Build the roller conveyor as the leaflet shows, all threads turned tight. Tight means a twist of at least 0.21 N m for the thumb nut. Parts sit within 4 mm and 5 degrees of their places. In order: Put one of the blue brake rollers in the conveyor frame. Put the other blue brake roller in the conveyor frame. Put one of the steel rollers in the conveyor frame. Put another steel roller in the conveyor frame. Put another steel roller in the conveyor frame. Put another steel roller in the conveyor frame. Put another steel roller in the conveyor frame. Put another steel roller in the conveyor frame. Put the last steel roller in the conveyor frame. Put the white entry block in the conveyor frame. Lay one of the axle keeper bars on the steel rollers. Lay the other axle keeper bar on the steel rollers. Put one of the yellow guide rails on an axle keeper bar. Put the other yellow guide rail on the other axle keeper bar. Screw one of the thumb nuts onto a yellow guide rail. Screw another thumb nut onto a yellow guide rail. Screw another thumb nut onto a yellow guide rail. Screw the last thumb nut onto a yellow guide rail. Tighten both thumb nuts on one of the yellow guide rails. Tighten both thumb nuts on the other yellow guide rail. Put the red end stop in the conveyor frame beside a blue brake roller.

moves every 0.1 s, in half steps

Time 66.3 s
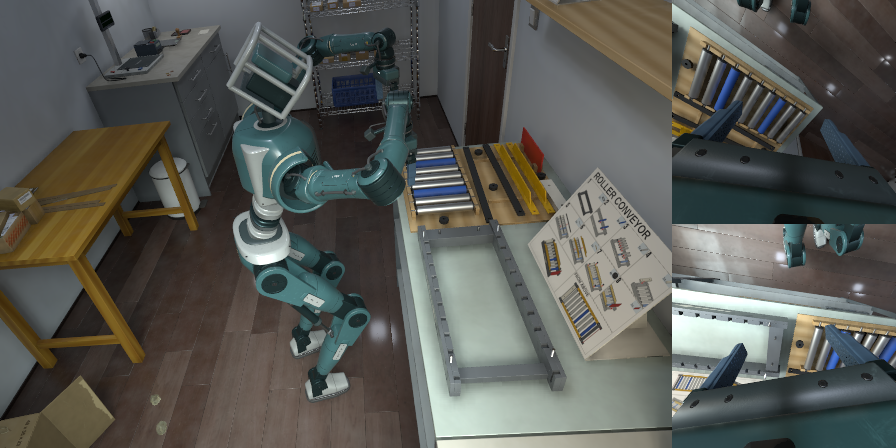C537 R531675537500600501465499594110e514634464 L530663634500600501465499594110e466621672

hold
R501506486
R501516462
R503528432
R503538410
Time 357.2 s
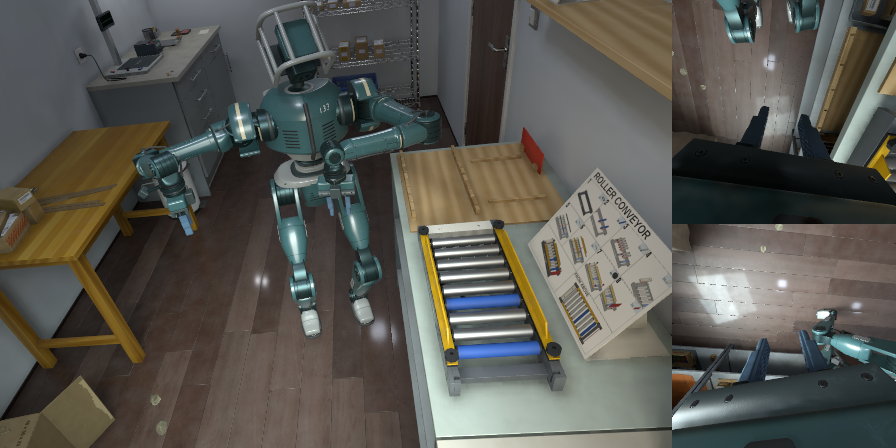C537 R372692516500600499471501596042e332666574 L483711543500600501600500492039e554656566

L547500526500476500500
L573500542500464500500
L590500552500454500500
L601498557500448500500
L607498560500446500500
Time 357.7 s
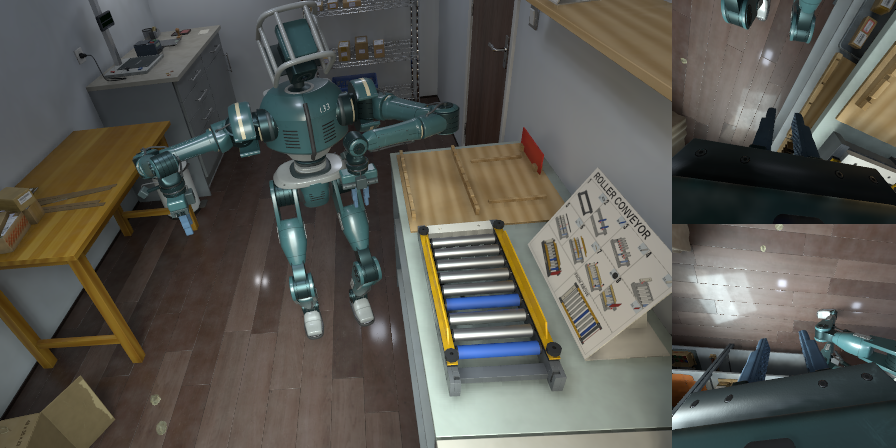C537 R372692516500600499471501596042e332666574 L499711552500600500598500521023e572656582

L610500562500444500500
L610500562502444501500
L610500562502444501500
L610500562500442500500
L612500562501442498500
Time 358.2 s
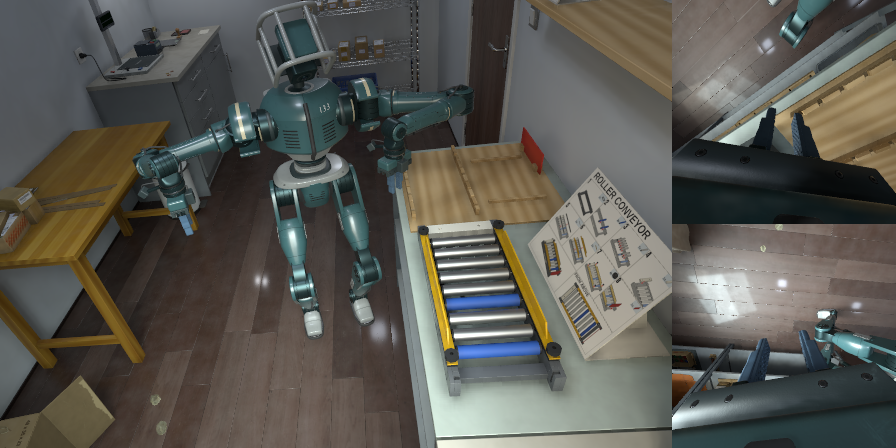C537 R372692516500600499471501596042e332666574 L528710568499600500575501566023e590659619

L610500562501444498500
L610500563500444500500
L610500562500444500500
Re502500501 L612498562500444500500e468512628
L610498562501444498500
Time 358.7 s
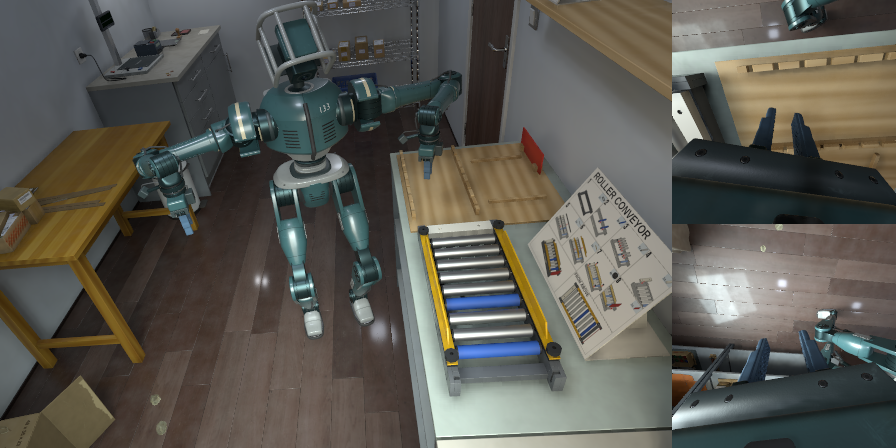C537 R372692516500600499471501596042e332666574 L561710586499600499527501596023e587661658

L611500560501444498500
L612502562501444498500
L612500562498444499500e461508561
L611498560499444497500e469506549
L609500559501444498500e477506531
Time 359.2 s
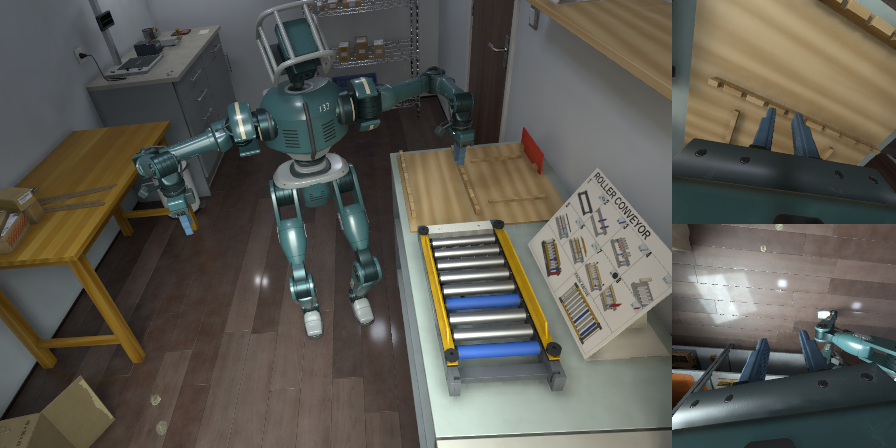C537 R372692516500600499471501596042e332665574 L590710603500600498476502597023e577663678

L609500561501444498500e483504523
L611500560501444498500e489502515
L612500562501444498500
L613498561501444498500
L611500560501444498500e510498487
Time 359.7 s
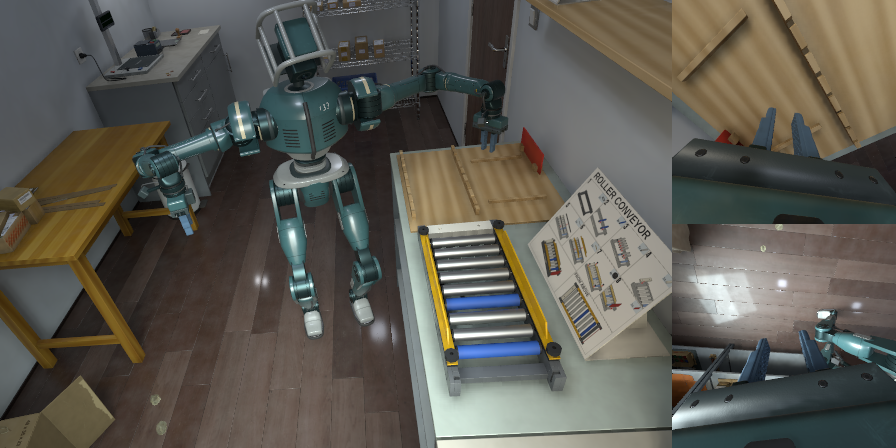C537 R372692516500600499471501596042e332665574 L620710620501600499431502572023e574662680

L610500557499444497500e516500479
L612498558499444497500e524500467
L612498558501444498500
L612500558501444498500
L602500551501452498500
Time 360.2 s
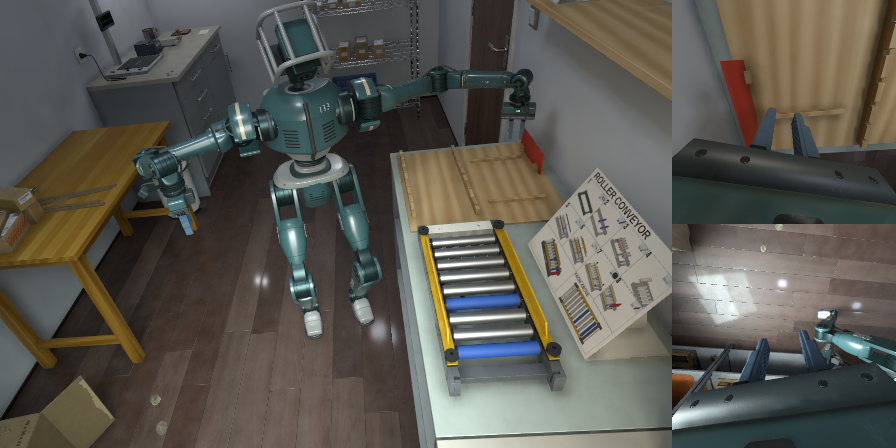C537 R372692516500600499471501596042e332666574 L649710636502600500404502528023e581661671

L588498543502458496500
L571498532502466496500
L553500524502474496500
L530500511501486498500
hold
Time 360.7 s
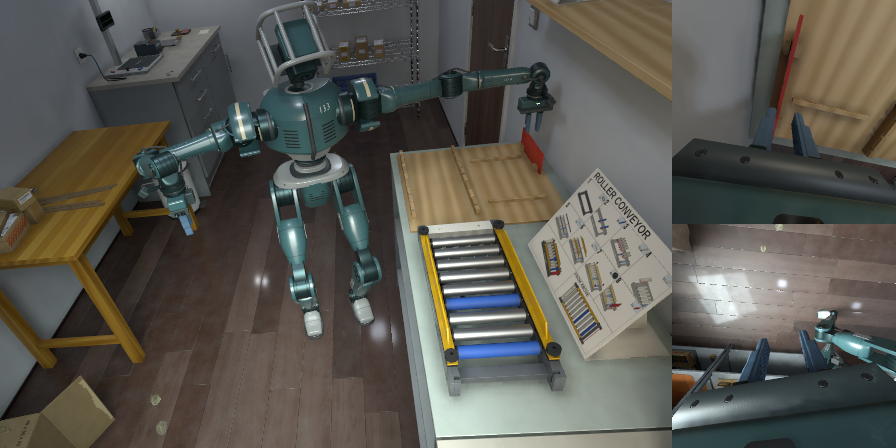C537 R372692516500600499471501596042e332666574 L665710645503600501400503500023e588659653

hold
hold
hold
hold
Re503516493 L504522495e502516490
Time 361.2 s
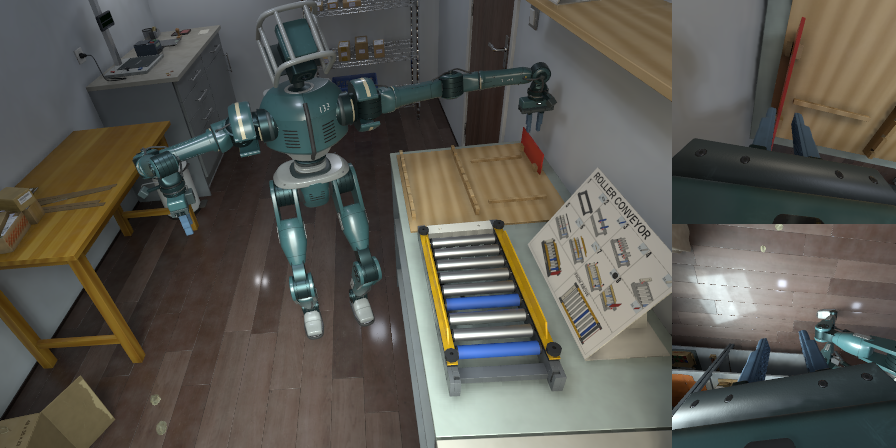C537 R372692516500600499471501596042e332666574 L665710645503600501400503500023e589659652

L506544492500502500500
L506556492
L504554495
L503548499501500498500
L500534500
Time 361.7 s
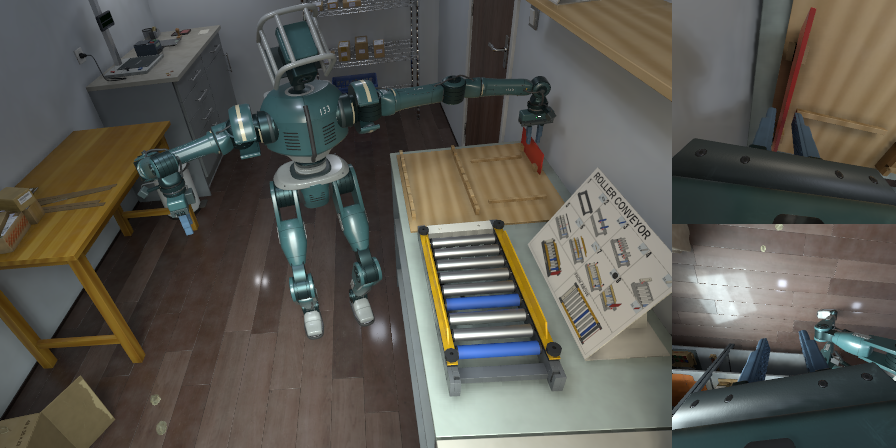C537 R372692516500600499471501596042e332668573 L666723643503600502400503502023e589663648

L500516500
L500506500
hold
hold
hold
L500500500500500500476
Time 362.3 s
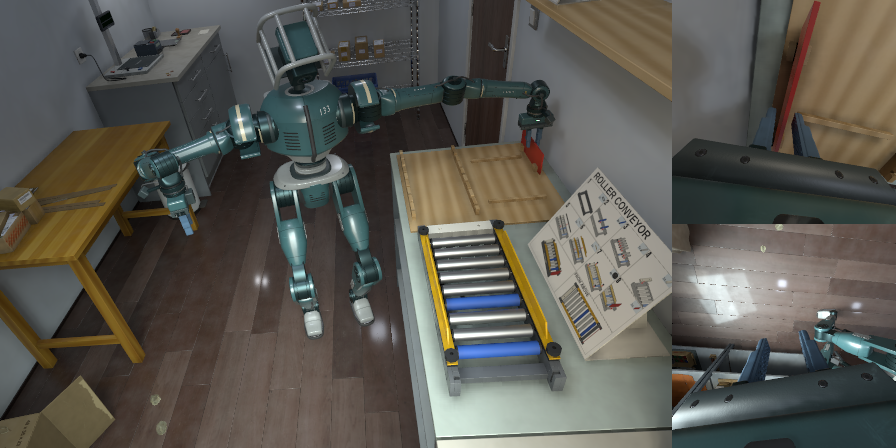C537 R372692516500600499471501596042e332668573 L666725643504600502400504501023e589663648

hold
hold
hold
hold
hold
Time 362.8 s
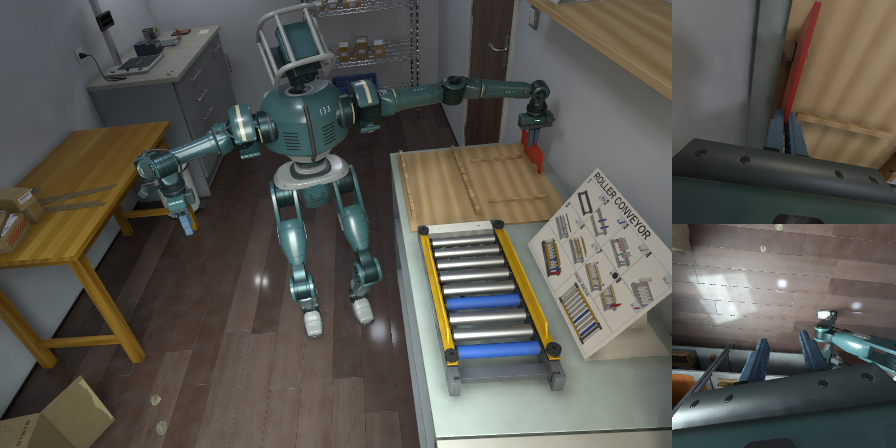C537 R372692516500600499471501596042e332668573 L666725643503600502400503501004e589663648

L501486498
L501464498
L502436501
L502412501
L491402491500500500500
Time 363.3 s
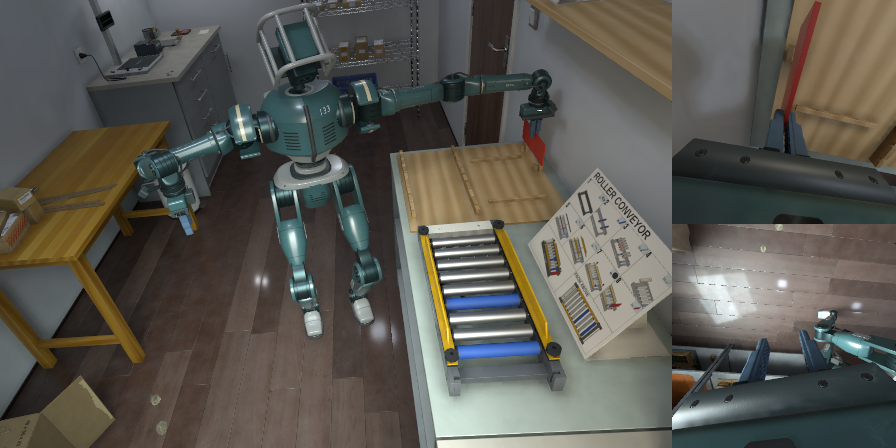C537 R372692516500600499471501596042e332668573 L666715643504600502400504501004e589661649

L471404476
L455420464
Re502500501 L440456453e481514560
L428488441
L417502431501500503500
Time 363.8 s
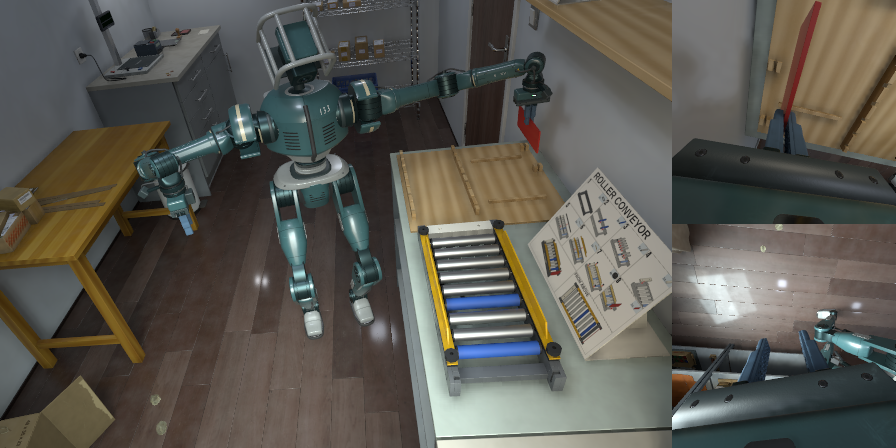C537 R372692516500600499471501596042e332668573 L656697635505600502400505501004e585662661

L407502424
L407500424
L415500430
L432502442
L448502459
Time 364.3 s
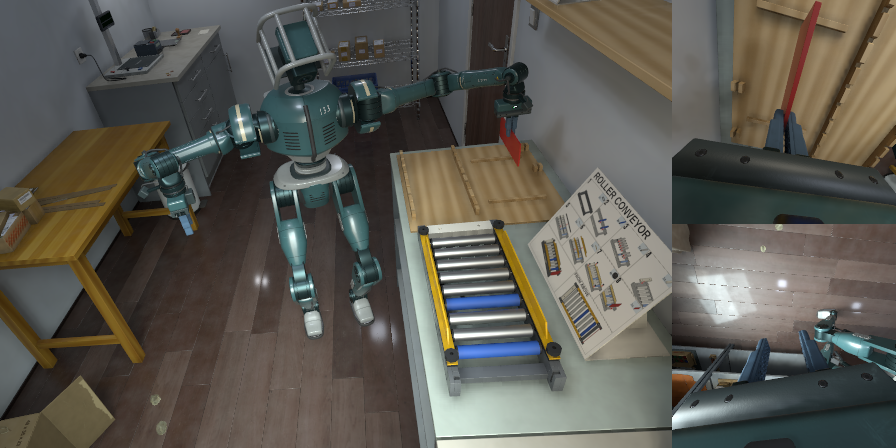C537 R372692516500600499471501596042e332668573 L633697615505600502400505501004e582663668

L470502475
hold
hold
hold
hold
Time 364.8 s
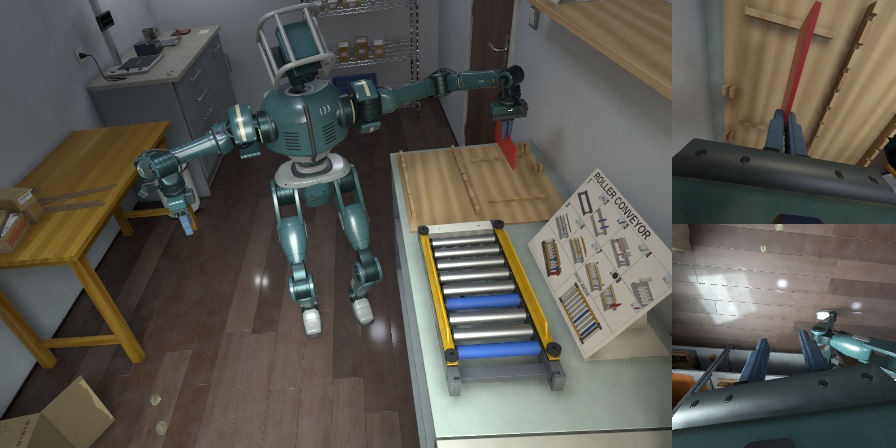C537 R372692516500600499471501596042e332668573 L629697612504600502400504501004e582663668

B504499500
B511497500
B521495500
B531492500
B540490500
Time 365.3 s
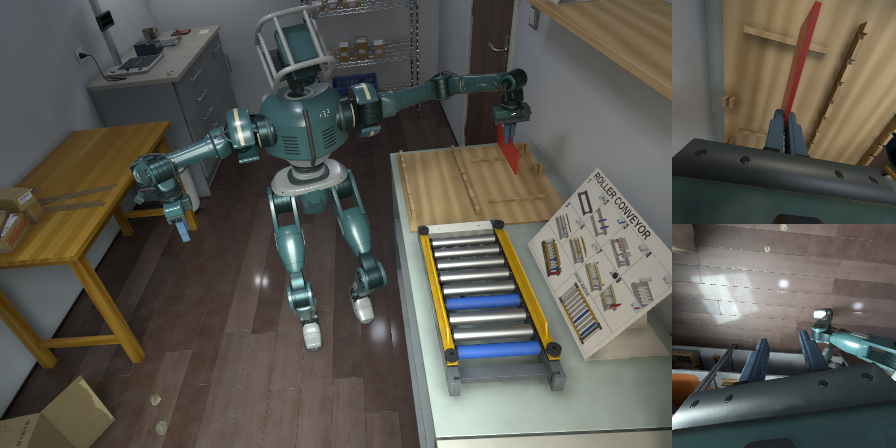C537 R372692506500600499471501596042e332668565 L629697602504600502400504501004e582663660

B548488500
B554487500
B560485500
B564484500
B567483500
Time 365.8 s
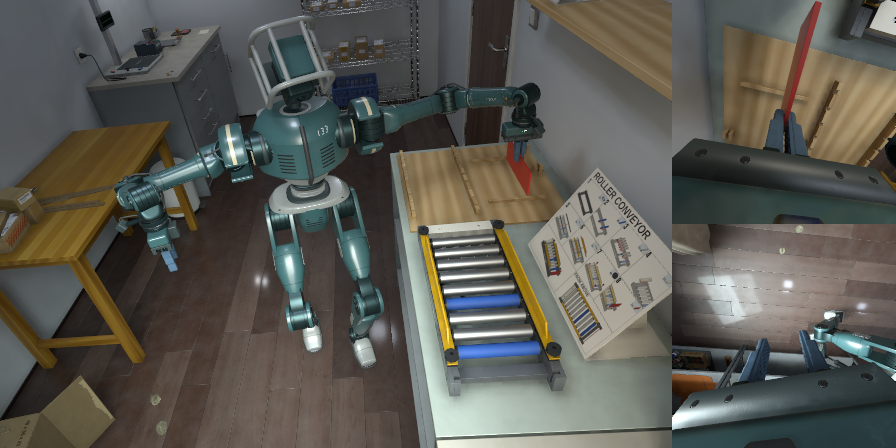C537 R372692478500600499471501596042e332668535 L629697574504600502400504501004e582663630

B568483500
B568483500
B566484500
B564485500
B560486500
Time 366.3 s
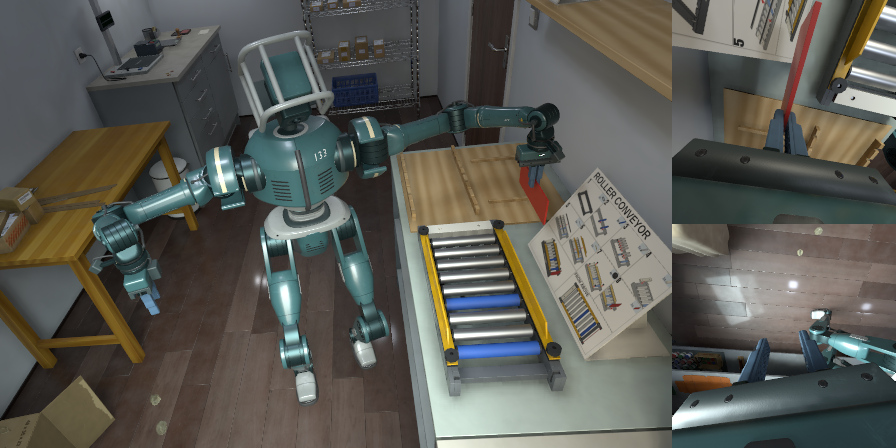C537 R371692438500600499471501596042e331668498 L628697533504600502400504501004e581663593

B554486499
B547488499
B539490500
B531493500
B522495500
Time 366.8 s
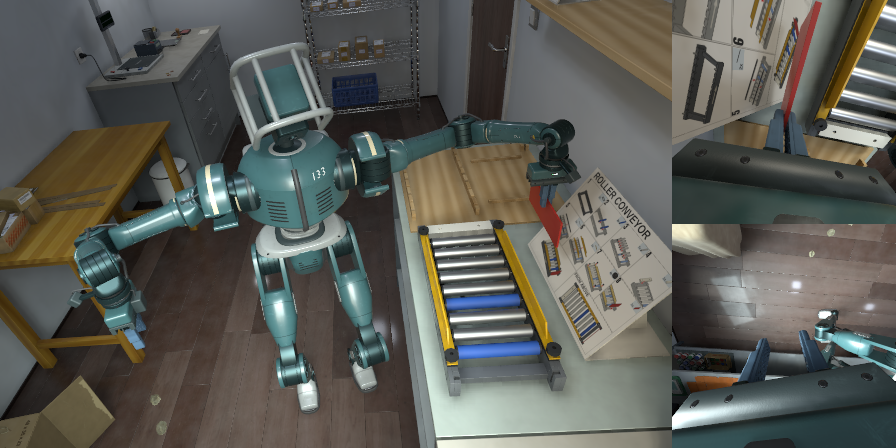C537 R371692417500600500471501596042e331668473 L628697512504600502400504501004e581663568

B512497500
hold
hold
hold
hold
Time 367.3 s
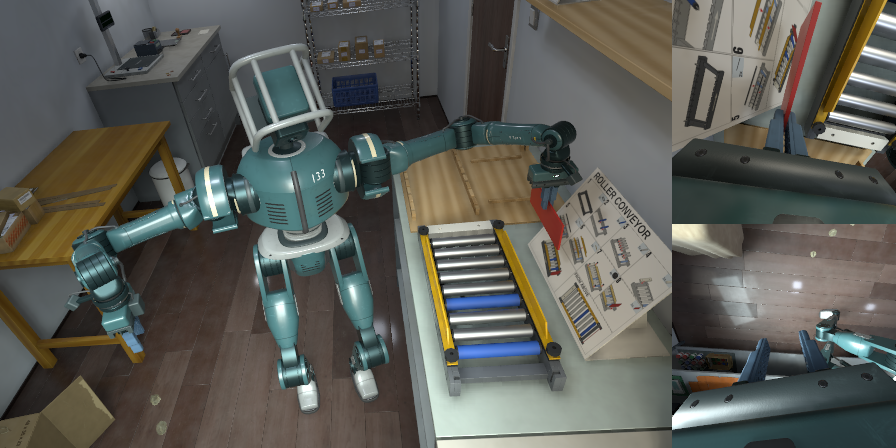C537 R371692414500600499471501596042e331668471 L628697509504600502400504501004e581663565

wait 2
E501500
E515492
E537479
E555467
E556467
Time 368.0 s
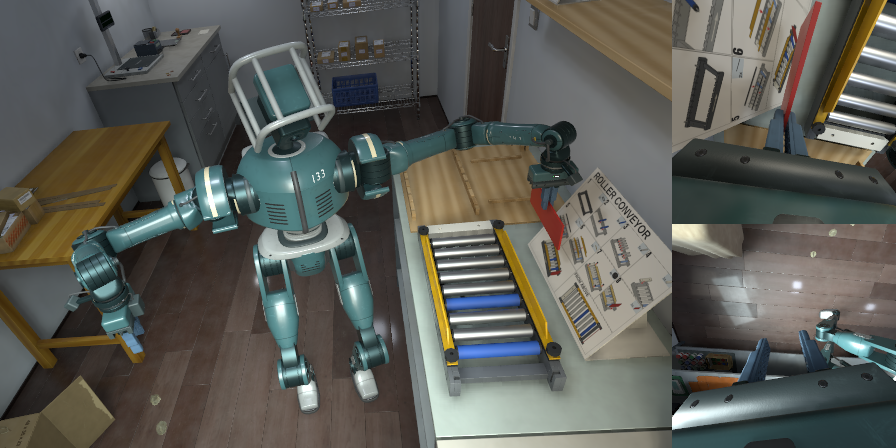C537 R371692414500600499471501596042e331668470 L628697509504600502400504501004e581663565

E539477
hold
hold
hold
hold
hold
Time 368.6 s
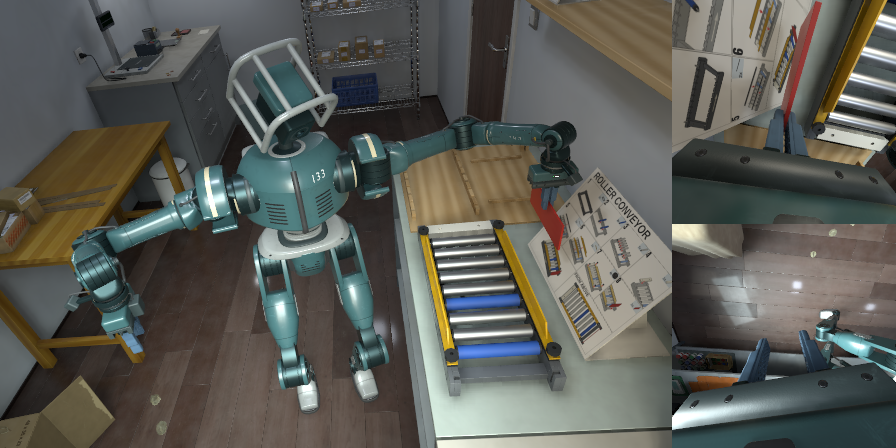C537 R371692414500600499471501596042e331668470 L628697509504600502400504501004e581663565

hold
L473498496500490500500
L444498486500478500500
L424498464500464500500
L415498439500454503500
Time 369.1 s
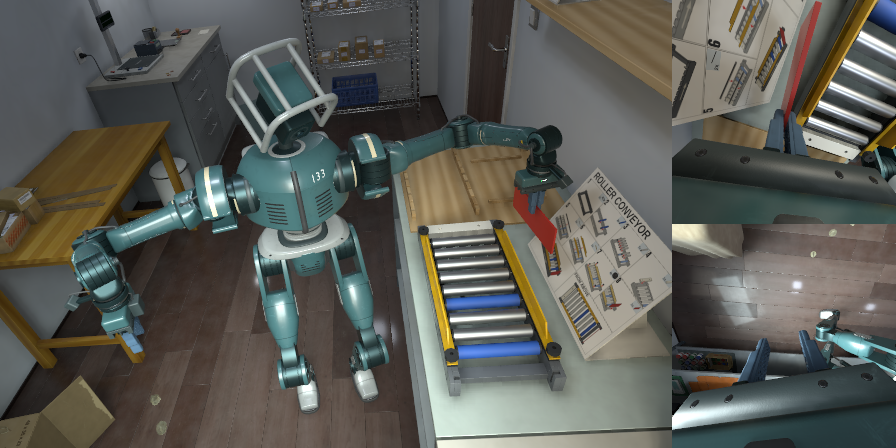C537 R370692414500600499471501596042e331668470 L616697504504600502402504482004e580663567

L419500409500450503500
L430500389500448503500
L443500380499450502500
L451498376499452502500
L454498376499454502500
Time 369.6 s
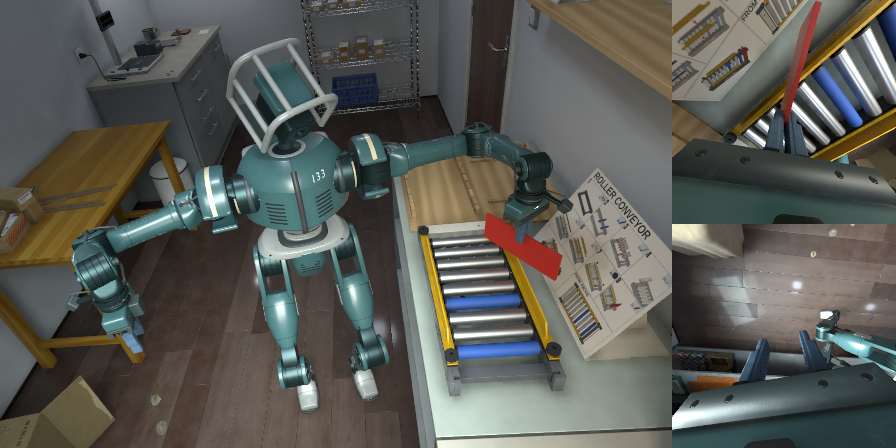C537 R371692414500600499471501596042e331668470 L601697477502600503417503444004e587661548

L455500374499454502500
L457500375498452499500
L457500375498452499500e496490381
L455498374497454500500e487486382
L456498372497454500500
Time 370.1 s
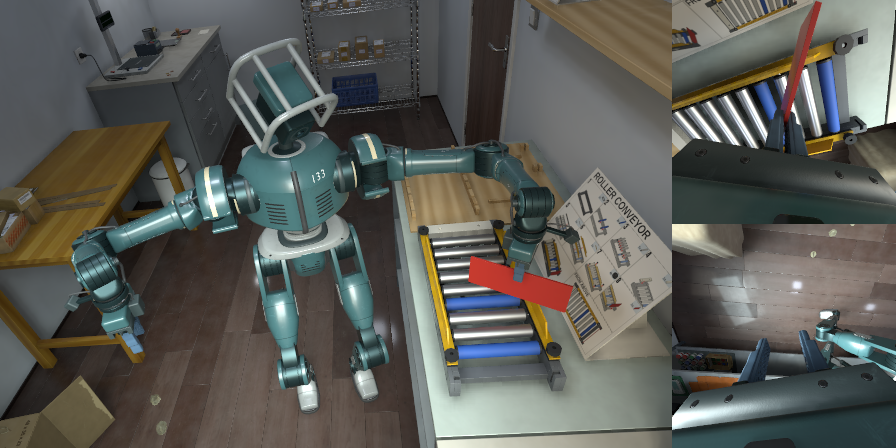C537 R371692414500600499471501596042e331668470 L587697441500600502451502413004e588659517

L456500372498452499500
L457500375498452499500
L457504375498454499500
L459514379498456499500
L468538402498464499500
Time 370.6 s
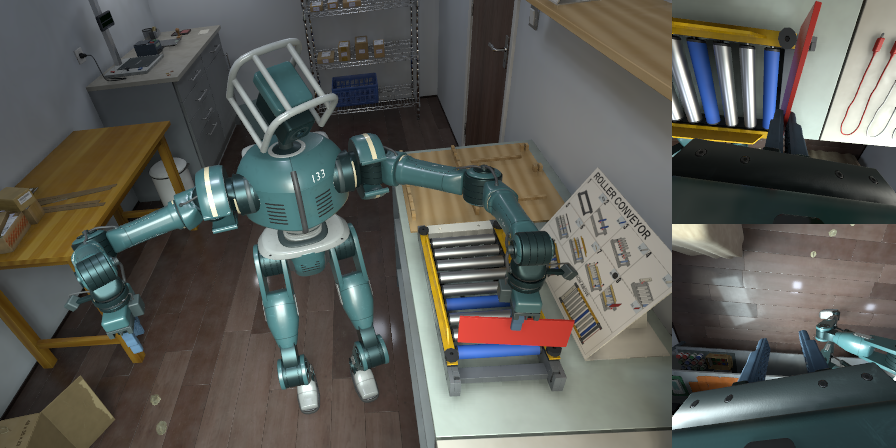C537 R370692414500600499471501596042e331668470 L577699411500600502487501401004e575657484

L478558431498474499500
L490560464498486499500
L498546486498494499500
L503524500
L502508501
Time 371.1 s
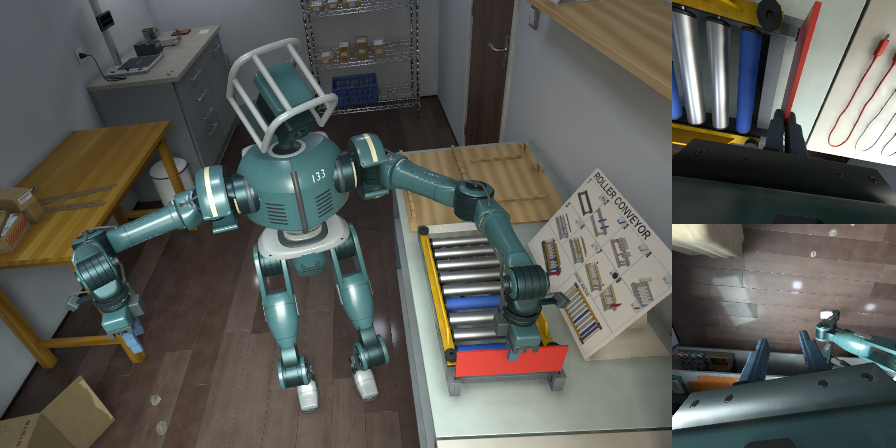C537 R371692414500600499471501596042e331668470 L573711401500600501500501400004e568661476

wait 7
L502498501
hold
hold
hold
L496508502
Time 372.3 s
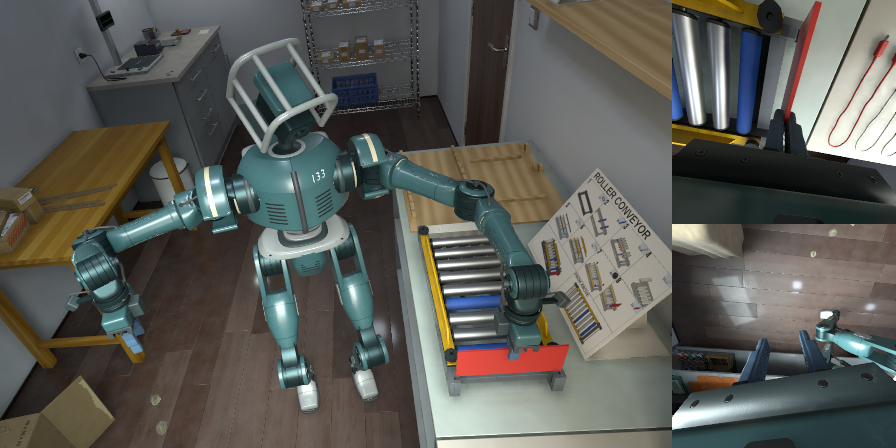C537 R371692414500600499471501596042e331668470 L574711402500600500499501400004e568661476

L495514503500502500500
L495512503
hold
hold
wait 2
L501500498
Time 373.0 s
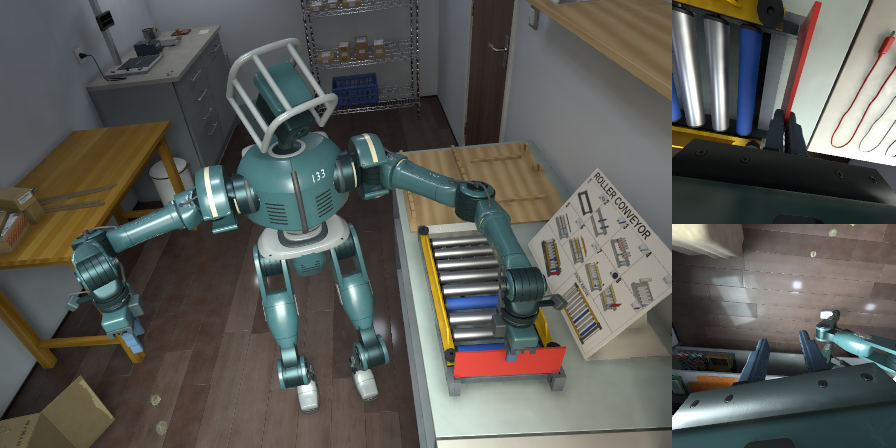C537 R371692414500600499471501596042e331668470 L573713402500600500499500400004e569662477

L501500498498498499500
L501500498
hold
hold
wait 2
L500514500
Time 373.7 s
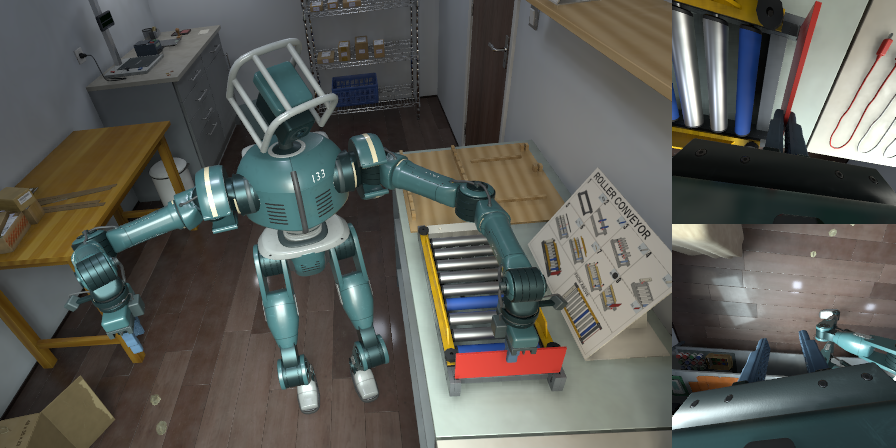C537 R371692414500600499471501596042e331668470 L573713402501600500499500400004e569663477

L500530500
L502540501503500500500
L500536500
L499528502
L500520500
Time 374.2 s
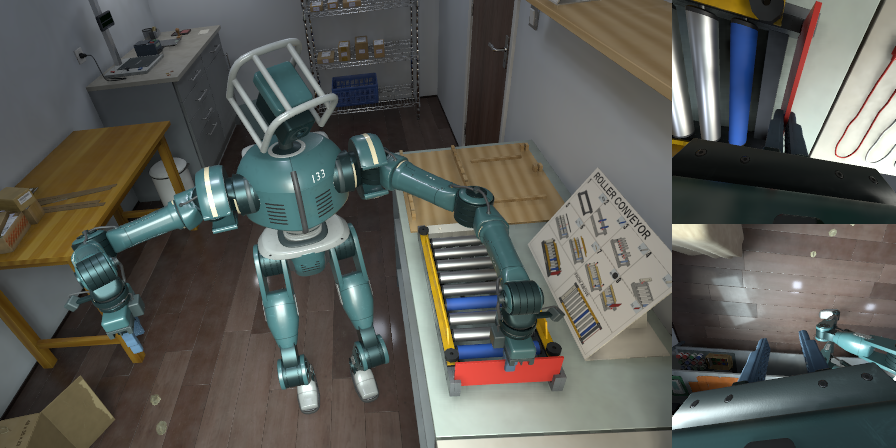C537 R370692414500600499471501596042e331668470 L573722402501600501499501400004e568666477

L500510500
hold
hold
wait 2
L500504500500500500540
L500504500500500500540
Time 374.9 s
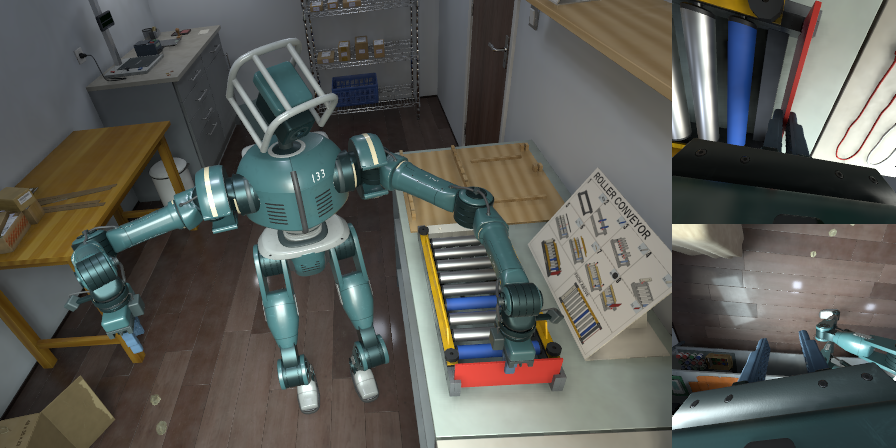C537 R370692414500600499471501596042e331668470 L573723402501600501499501400011e568667477

L500502500500500500540
L500498500500500500534
hold
hold
hold
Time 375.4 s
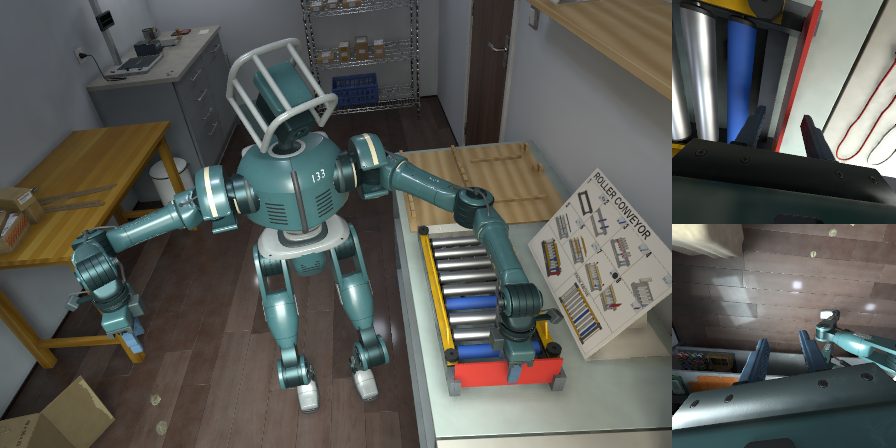C537 R370692414500600499471501596042e331668470 L573723402501600501499501400050e568667477

hold
L500488500
L500468500
L500442500
L500420500
